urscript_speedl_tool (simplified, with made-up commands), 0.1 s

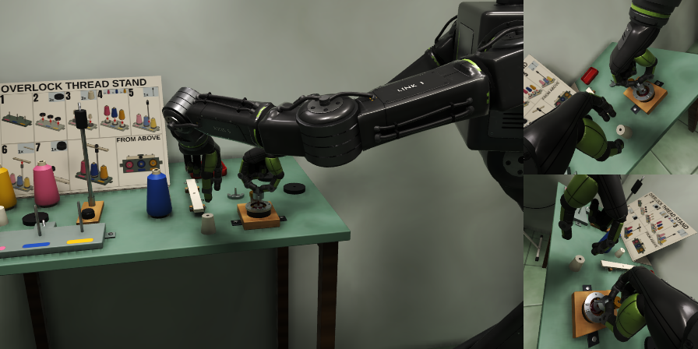R -14 464 1160, -8 100 3, -91 -9 41, 0, tips 19 35 107, 18 55 109, 6 45 62, -10 43 56, -22 42 51. L -112 427 1084, 1 100 1, -9 1 -100, 41, tips 15 -19 124, 24 -75 125, 6 -75 125, -10 -40 66, -22 -39 60. Base. Camera 1332, 0 34 94, 100 1 0

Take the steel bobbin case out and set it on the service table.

right: speedl(in_tool([-0.099, 0.031, -0.033, 0.00, 0.00, 0.00]), a=5)
right: rq_move(255)
right: set_thumb([-0.001, -0.041, 0.031])
right: set_index([-0.011, 0.039, 0.040])
right: set_middle([0.000, 0.000, 0.000])
right: set_ring([0.003, 0.014, -0.012])
right: set_little([0.000, 0.000, 0.000])
left: speedl(in_tool([0.000, 0.000, 0.000, 0.00, 0.00, 0.00]), a=5)
left: rq_move(144)
left: set_thumb([0.000, 0.000, 0.000])
left: set_index([0.000, 0.000, 0.000])
left: set_middle([0.000, 0.000, 0.000])
left: set_ring([0.000, 0.000, 0.000])
left: set_little([0.000, 0.000, 0.000])
set_base([0.000, 0.000, 0.00])
